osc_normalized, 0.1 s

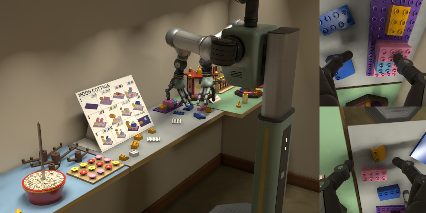R 361 -215 846, -17 1 -99, -1 100 1, 69, tips 0 -44 145, 23 103 129, 0 43 147, -23 103 129. L 550 -122 836, 16 0 -99, 99 -1 16, 71, tips 0 46 144, 23 -103 129, 0 -43 146, -23 -102 129. Base. Camera -749 1889 1603, 54 -78 -32, -82 -57 0

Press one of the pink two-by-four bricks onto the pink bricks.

[0.003, -0.001, -0.002, 0.000, 0.000, 0.000, -0.10, 0.000, 0.000, 0.000, 0.000, 0.000, 0.000, 0.000, 0.000, 0.000, 0.000, 0.000, 0.000, 0.009, -0.002, 0.036, 0.000, 0.000, 0.000, -0.12, 0.000, -0.003, 0.007, 0.000, 0.000, 0.000, 0.000, 0.000, 0.000, 0.000, 0.000, 0.000, 0.000, 0.000, 0.000]
